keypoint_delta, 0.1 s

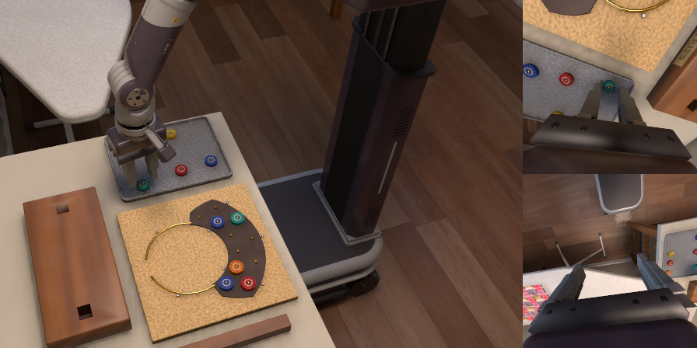R -108 690 1176, 0 100 0, 36 0 -93, 94. L -166 880 760, -1 100 0, -85 0 -53, 32. Base. Camera 924, 5 75 66, 100 -7 0

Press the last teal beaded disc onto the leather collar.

R500500500 L500502500500500499500500499 B500500500
